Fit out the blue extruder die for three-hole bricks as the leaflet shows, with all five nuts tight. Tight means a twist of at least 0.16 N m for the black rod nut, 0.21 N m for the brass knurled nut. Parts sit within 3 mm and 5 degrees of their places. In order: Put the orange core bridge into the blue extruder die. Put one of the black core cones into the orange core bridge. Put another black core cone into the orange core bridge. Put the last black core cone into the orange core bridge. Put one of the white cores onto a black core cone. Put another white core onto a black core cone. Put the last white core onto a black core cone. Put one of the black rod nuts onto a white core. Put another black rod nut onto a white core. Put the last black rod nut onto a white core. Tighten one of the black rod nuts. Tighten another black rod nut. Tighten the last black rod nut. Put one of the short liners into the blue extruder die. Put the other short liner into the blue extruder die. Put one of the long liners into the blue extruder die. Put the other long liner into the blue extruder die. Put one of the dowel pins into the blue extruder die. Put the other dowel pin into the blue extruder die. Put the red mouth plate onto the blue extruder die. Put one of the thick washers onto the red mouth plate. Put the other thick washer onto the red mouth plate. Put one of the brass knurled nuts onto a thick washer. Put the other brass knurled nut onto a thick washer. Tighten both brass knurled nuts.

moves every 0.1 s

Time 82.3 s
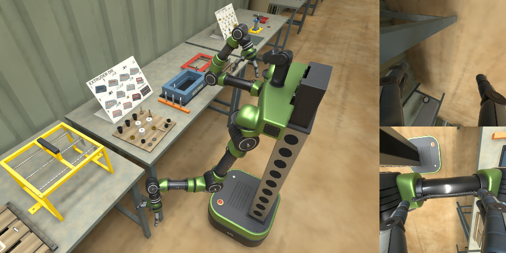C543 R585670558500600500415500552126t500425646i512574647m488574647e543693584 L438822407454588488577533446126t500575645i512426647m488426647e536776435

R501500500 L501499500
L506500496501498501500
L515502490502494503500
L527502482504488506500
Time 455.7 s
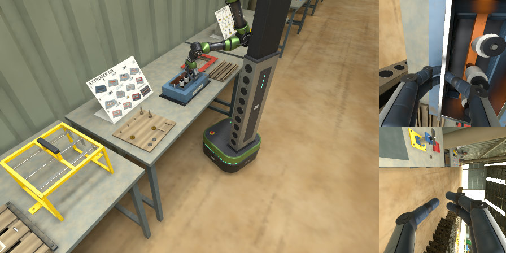C543 R702648797548534580518406529012t500485646i512514647m488514646e642660695 L509720620517598489419520554002t500511644i512492646m488492646e596649639

L501504499
L501504499501500502500
L501503499502500503500
L501503499503500505500
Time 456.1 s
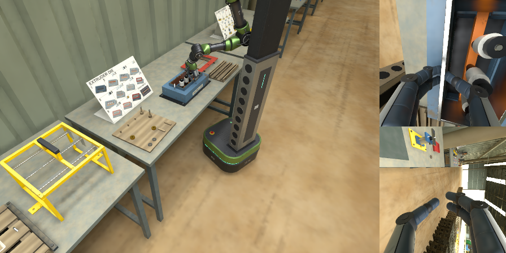C543 R702648797548534580518406529012t500485646i512514647m488514646e642660695 L509722620515598491418517555002t500511644i512492646m488492646e596649640

L501504499504500506500
L501504499503500506500
L501504499502500504500
L501503499501500503500
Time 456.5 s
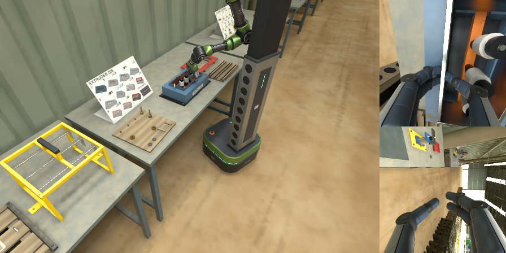C543 R702649797548534580518406529012t500485646i512514647m488514646e642660695 L509724620509599494417511555002t500511644i512492646m488492646e597648644

L500497499500500500500
hold
hold
hold
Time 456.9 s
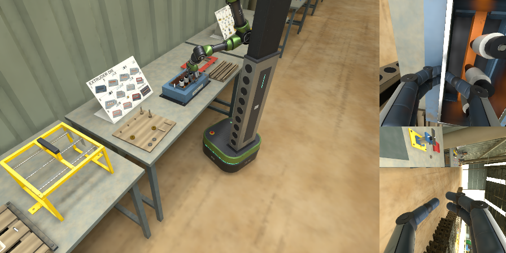C543 R702649797548534580518406529012t500485646i512514647m488514646e642660695 L509724620510599494417511555002t500511645i512492646m488492646e597648645

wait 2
L500500499t500479489i500518490m500516492
Lt500490496i500508496m500508497
L500500499t500501500i500499500m500499500
Lt500502500i500498500m500498500
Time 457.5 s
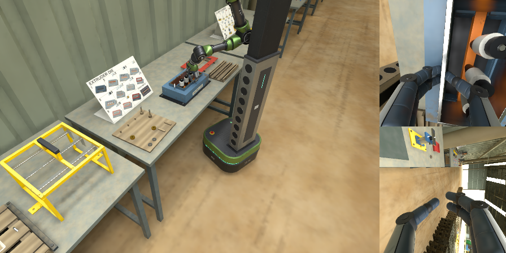C543 R702649797548534580518406529012t500485646i512514647m488514646e642660695 L509724620509599494417511555004t500512645i512491646m488491647e597648644

Lt500502500i500498500m500498500
Lt500501500
hold
L500492499
L500481499
L494472492500498500500
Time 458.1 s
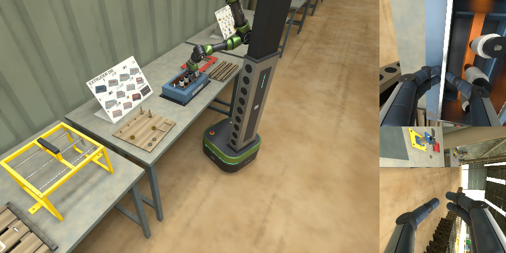C543 R702649797548534580518406529012t500485646i512514647m488514646e642660695 L509721620509599494417511555008t500514645i512489646m488489647e597648645

L485469482501495500500
L473475469501491501500i500498500m500497500
L463484458500488501500t500501500
L457492451500486501500
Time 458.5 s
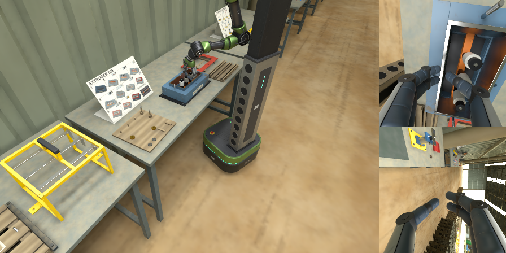C543 R703649797548534580518406529012t500485646i512514647m488514646e642660695 L502713612509600495413510548009t500514645i512488646m488487647e589651646

L455496448500485502500
L454497447500484502500
L455498447500484502500i500499501
L455498447500485502500
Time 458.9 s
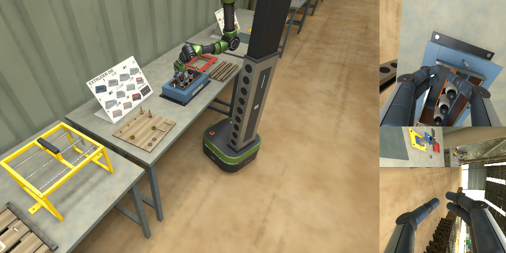C543 R702648797548534580518406529012t500485646i512514647m488514646e642660695 L486712595508600497405508531011t500515645i512487646m488486647e570658639

L455499448500485502500
L455500448499485502500
L454502448499485503500
L455503448499485503500
